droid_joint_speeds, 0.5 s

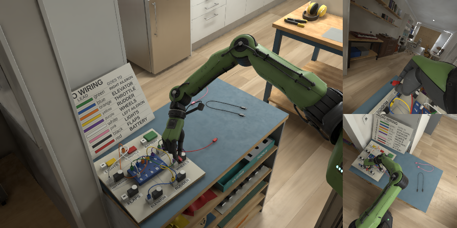R joints -38 103 85 47 87, 446 -410 1055, 5 36 -93, 74 61 28, 1, tips 15 35 124, 16 58 125, 6 44 63, -10 42 56. Torso joints 782. Base. Camera 733 317 1941, -26 -71 -66, -92 38 -4

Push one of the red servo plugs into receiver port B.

[0.04, 0.02, 0.40, -1.00, -0.23, 1.00, 0.000, 0.000, 0.000, 0.000, 0.000, 0.000, 0.000, 0.000, 0.000, 0.000, 0.000, 0.000, -0.002, 0.000, 0.000, 0.000]
